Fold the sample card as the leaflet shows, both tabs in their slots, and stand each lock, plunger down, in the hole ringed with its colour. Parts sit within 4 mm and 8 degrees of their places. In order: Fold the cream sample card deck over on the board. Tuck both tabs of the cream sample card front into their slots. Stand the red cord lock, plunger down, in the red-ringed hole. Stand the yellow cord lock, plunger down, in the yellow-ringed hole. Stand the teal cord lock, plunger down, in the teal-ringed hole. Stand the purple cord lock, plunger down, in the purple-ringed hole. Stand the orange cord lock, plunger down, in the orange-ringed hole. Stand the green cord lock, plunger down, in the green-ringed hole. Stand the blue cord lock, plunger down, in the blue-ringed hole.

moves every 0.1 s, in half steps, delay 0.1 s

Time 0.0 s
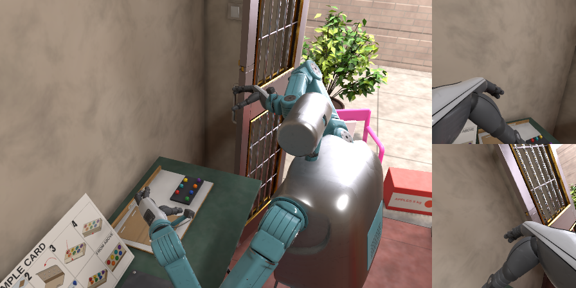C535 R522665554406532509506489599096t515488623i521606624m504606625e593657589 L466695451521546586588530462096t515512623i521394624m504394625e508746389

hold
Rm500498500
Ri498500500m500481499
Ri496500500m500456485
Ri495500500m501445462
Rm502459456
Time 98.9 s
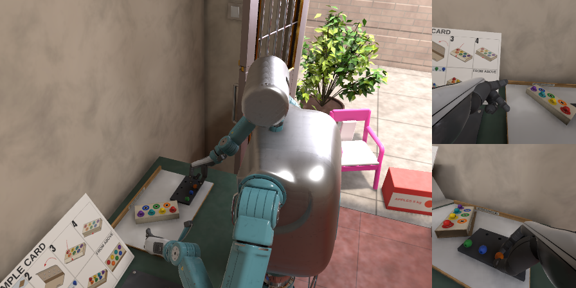C535 R484771555480584449406500535005t515531625i516558626m506544574e564685599 L460754462502571571600500497000t551413590i516444626m506456574e514717361

R502498498t501513496i501489495m500500497 Lt478544489
R500484498t501511497i501491496m500500497 Lt479542490
R495466495500504498500t502507498i501495498m500500497 Lt480543489
R483452482499516494500t502504499i501496499m500500497 Lt478544489
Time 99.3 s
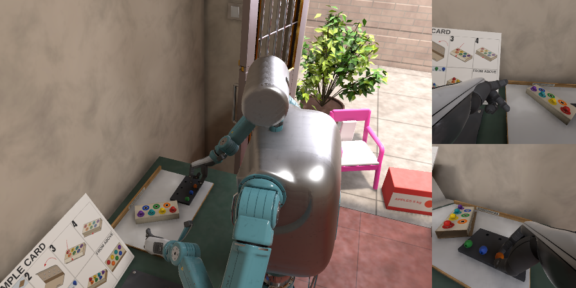C535 R484770555481584449406500535003t514532624i516557625m506544571e564684599 L460754462502571571600500497000t551413590i516444626m506456574e514717361

R468448462500532490500t501504499m500500497 Lt479543490
R455460446500546484500i501495498m500500497e434512492 Lt480542490
R450480437499558480500t500506499i501493498m500500497e401538477 Lt478544489
R445496432499564478500t500507498i501492497m500500497 Lt479543490
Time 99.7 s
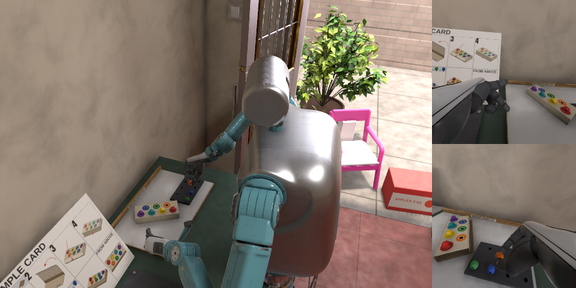C535 R477760548476585453416507554003t515532624i516557625m506544568e557683600 L460754462502571571600500497000t551413590i516444626m506456574e514717361

R440502428498566476500t501509498i501491497m500500497 Lt480543489
R440502428499566478500t501510497i501490496 Lt478544489
R443504430501566480500t501511497m500501498e377552402 Lt478544488
R452508441501556482500 Lt480543489
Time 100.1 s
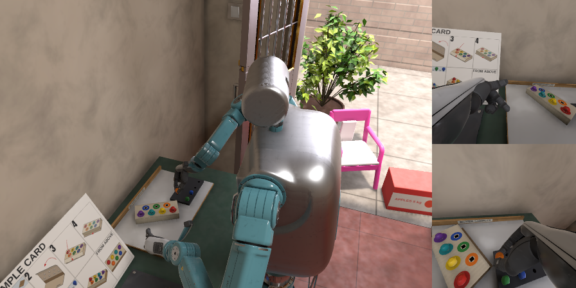C535 R465760534471589464452519586003t515532624i516557625m506544564e532695587 L460754462502571570600500497000t551413590i516444626m506456574e514717361

R463510455500538488500i502490497 Lt479542490
R477510471499524492500m500500499 Lt480543489i495503499
R487506484499514496500 Lt479543490
R493504493t501508498i501491497 Lt479543489
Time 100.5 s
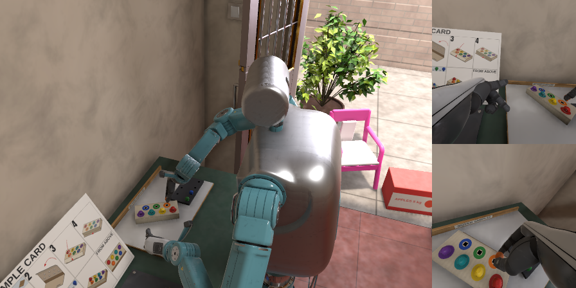C535 R458762524471592473482523596003t515533624i516557625m506545563e517702571 L460754462502571570600500497000t551413590i516444626m506456574e514717361

Rt500505499i500494498 Lt479542490
R500500498500500500500t500504499i500496498m500500501 Lt478544489
Rm500499502 Lt479543490
R500500500 Lt480542490
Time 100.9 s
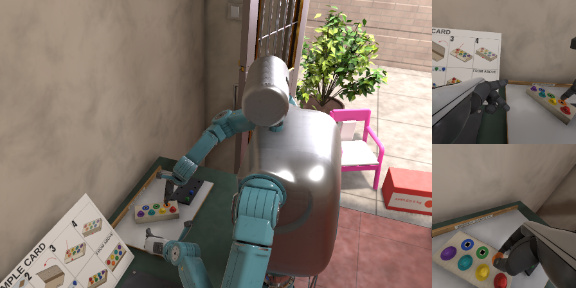C535 R457762523471592474485523596004t515532624i516557625m506545563e515702570 L460754462502571571600500497000t551413590i515442627m506456574e514717361

Rm500499502 Lt478544489
Lt478544488
Lt479543489
Lt480542490
R500504500 Lt478544488
R500512502 Lt479542490
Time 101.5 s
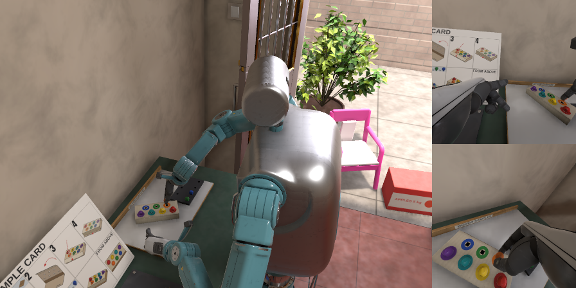C535 R457762523471592474485523596003t515532624i516558625m506544565e515702570 L460754462502571571600500497000t551413590i515443627m506456574e514717361

R500516502 Lt479543489
R500514502 Lt478544489
R498510500 Lt479542490
R496504501 Lt479542490
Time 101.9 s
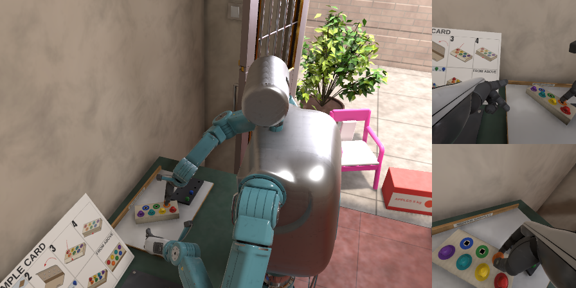C535 R457765524471592474485523596003t515532624i516558625m506544565e516703569 L460754462502571571600500497000t551413590i516443627m506456574e514717361

R496502503 Lt480542490
R495500505 Lt478544489
R498500502505500507500 Lt478544489
R504502497513500520500e499506494 Lt479542490
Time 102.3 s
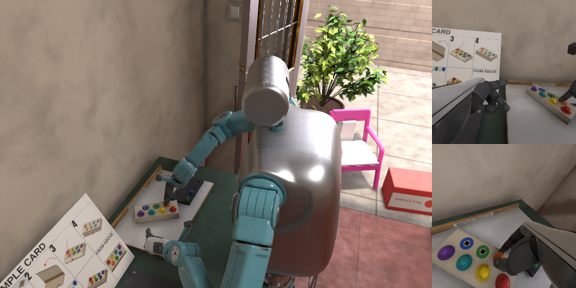C535 R456766524471592474485523596003t515532624i516558625m506544565e516704569 L460754462502571571600500497000t551413590i516443627m506456574e514717361

R509504495518500528500 Lt480542490
R509504493519500529500e514532484 Lt478544488
R509506495516500526500e521538481 Lt479542490
R509506495513500520500i501495499e520532483 Lt480542490
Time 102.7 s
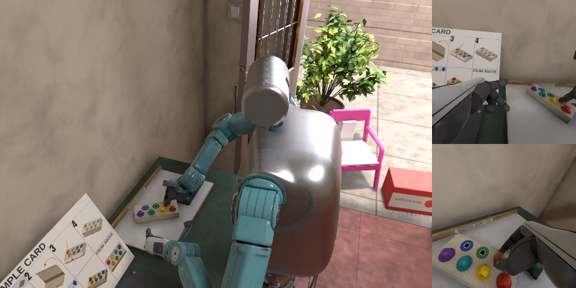C535 R457766524456588484482509598003t515532624i516558625m506544565e517707567 L460754462502571571600500497000t551413590i516443627m506456574e514717361

R505504495510500513500e512520488 Lt478544489
Lt479542490
R502504500500500502500t501505499i501493498 Lt480542489
Rt500506498i501492497m500501499 Lt478544489
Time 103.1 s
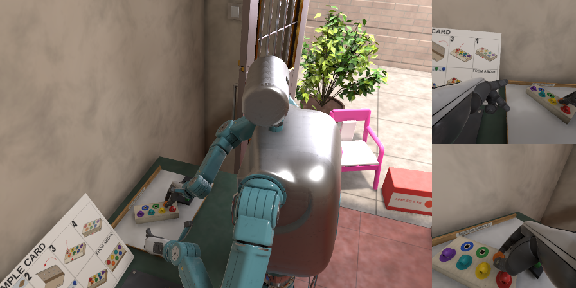C535 R457766523447584490482500598003t515533624i516558626m506544565e520712565 L460754462502571571600500497000t551413590i516443627m506456574e514717361

Rt500507498i501491497m500501498 Lt478544489
Rt500508498i501490497 Lt478544489
R500502500t500510497i501489496 Lt479542490
Rt500505499i501495499 Lt480542489
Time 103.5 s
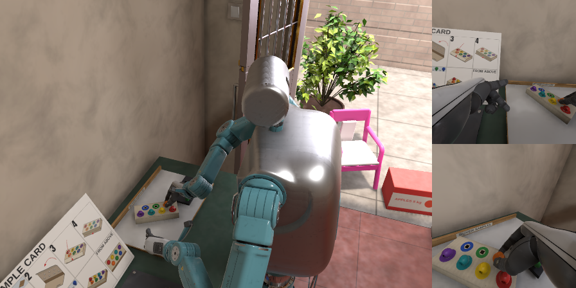C535 R457766523446584490482500598003t516533624i516558625m506545564e520712565 L460754462502571571600500497000t551413590i516443627m506456574e514717361

Rt500499500i501500500m500500501 Lt478544489
R500500500i500501500e506508497 Lt479542490
Rt500498500i500501499 Lt480542490
Rt500497500i500502499 Lt478544489
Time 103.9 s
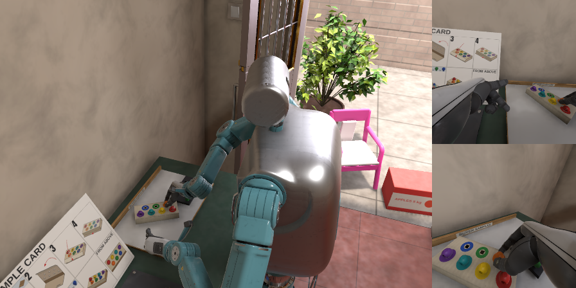C535 R457766523446584490482500598004t516532624i516559626m506545564e521712565 L460754462502571571600500497000t551413590i516443626m506456574e514717361

Rt500496500i500503500e506506497 Lt479542490
R500500500t500490500i499511500m500500502 Lt480542489
R500498500t500489500i499511500m500501504e510510496 Lt478544489
R500486500t499490500m500499506e514512498 Lt478544488
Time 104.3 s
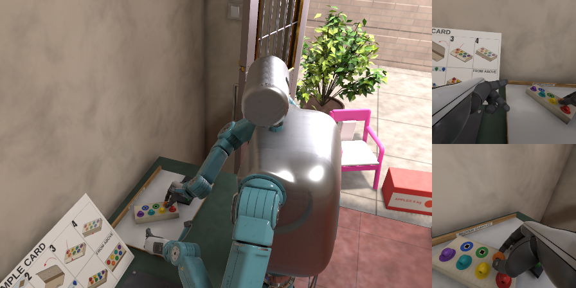C535 R458766523446584490482500598011t516528624i516563625m506545565e522713564 L460754462502571571600500497000t551413590i516443626m506456574e514717361

R502470502t500497500m500500504e510506502 Lt480543489
R510464511500490500500t500501500m500499505 Lt479542490
R524472523500470500500m500500502 Lt480542489
R533484531500452500500m500500502 Lt479542490
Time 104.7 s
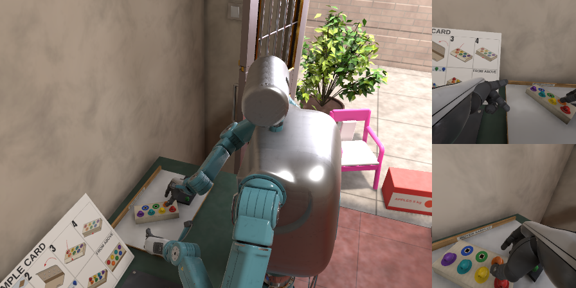C535 R458761524447584488479500598023t515520624i515572625m507544571e525714567 L460754462502571571600500497000t551413590i516443626m506456574e514717361

R538494535500440500500m500500502e564440597 Lt479543489
R538500537500432500500e574426596 Lt480542490
R540502538500430500500e582420586 Lt478544489
R542504538498432500500e582422570 Lt479542490
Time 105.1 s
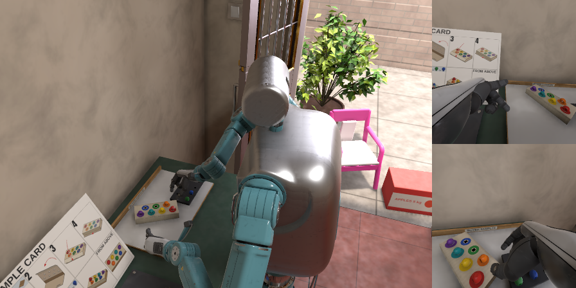C535 R466759530456584469442500581021t516521624i515572625m507544574e537702586 L460754462502571571600500497000t551413590i516443626m506456574e514717361

R538506535498434500500 Lt480542490
R533512531498442500500 Lt478544489
R529520528500456500500 Lt478544488
R521520521500472500500 Lt480543489
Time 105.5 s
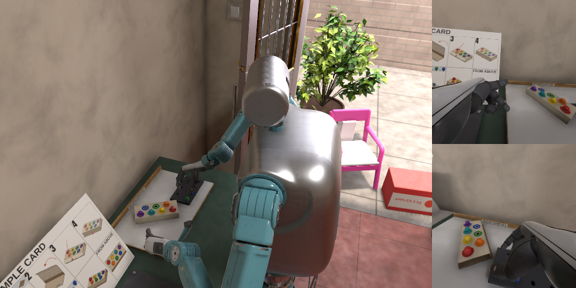C535 R475761537475584452411500546021t516521624i515572625m507544574e552688597 L460754462502571571600500497000t551413590i516443626m506456574e514717361

Lt480542490
Lt478544488
R500500500 Lt479542490
Lt479543489
Lt478544489
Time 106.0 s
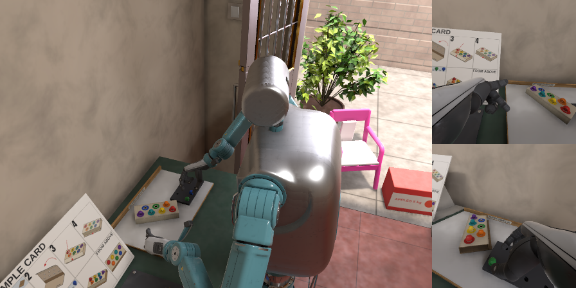C535 R478763539481584449406500535021t516521624i515572625m507544574e555686598 L460754462502571571600500497000t551413590i516443626m506456574e514717361

Lt479542490
Lt479542490
Lt480542490
R497510494t500504500i500497500 Lt478544489
R496528486 Lt478544489
R493536483i500497500 Lt480542490
R494532485t500503500i500497500 Lt480542490
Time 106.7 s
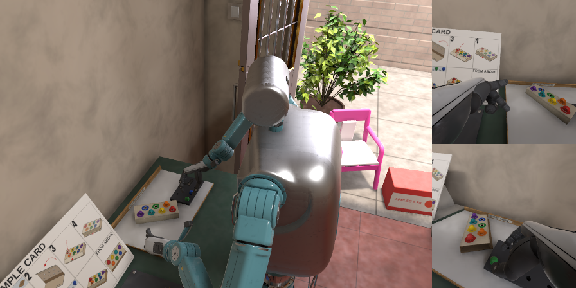C535 R477766538481584449406500535018t516524624i515570625m507544574e554688597 L460754462502571571600500497000t551413590i516443626m506456574e514717361

R496522488500500500500t500503500i500497500 Lt478544488
R499512494i500497500 Lt479542490
R498504498t499503500i499497500 Lt480542490
Rt499503500i499497500 Lt478544489
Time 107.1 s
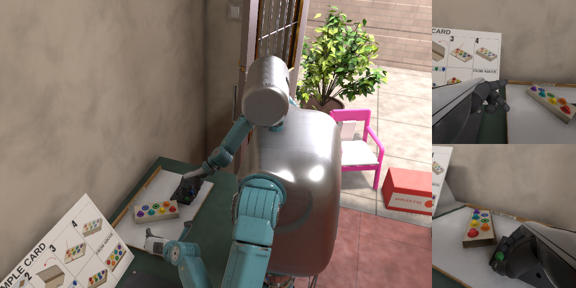C535 R477771536481584449406500535013t516527624i516567625m507544574e552693595 L460754462502571571600500497000t551413590i516443626m506456574e514717361

Rt500503500i500496500 Lt479542490
Rt500503500i501496500 Lt480542489
R502502500t500503500i501495500 Lt478544489
Rt500499500i500496500 Lt478544489
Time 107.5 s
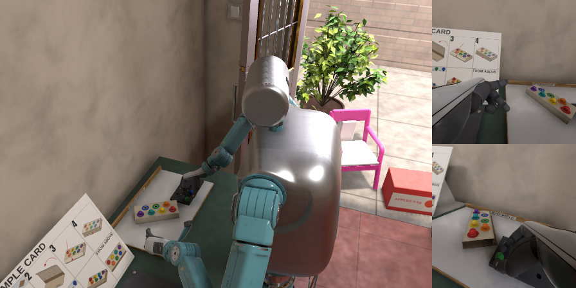C535 R476771535481584449406500535008t515530624i515563625m507544574e552693595 L460754462502571571600500497000t551413590i516443626m506456574e514717361

R500500500t500498500i500495500 Lt478544489
R500496500i500495500 Lt480542490
R500486498i501495500 Lt480543489
R495468497500504498500i501495500 Lt478544489
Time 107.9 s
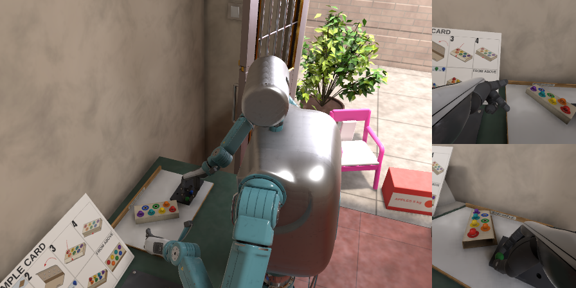C535 R476771535481584449406500535007t515529624i516558626m507544574e552692595 L460754462502571571600500497000t551413590i516443626m506456574e514717361

R481454493499516494500t500504500i500497499e477478506 Lt479542490
R463448483500532488500t501509498i501493497m500500498 Lt480542490
R450458475500546484500t501514497i502490496m500500497 Lt478544489
R443478470499556480500i502490496m500500497 Lt479543490
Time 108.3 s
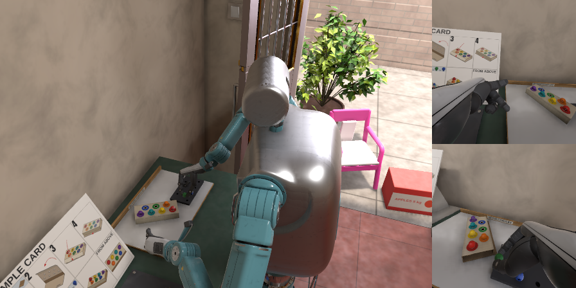C535 R472762534478584451411504546005t515530624i516556625m507544574e547689596 L460754462502571570600500497000t551413590i516444626m506456574e514717361

R436494467499562478500i502489496m500500497 Lt480543489
R432502466501566478500m500500497e393536423 Lt478544489
R434504468501566478500m500500497e396530415 Lt478544488i496504499
R439504469501564480500e409526409 Lt480543489
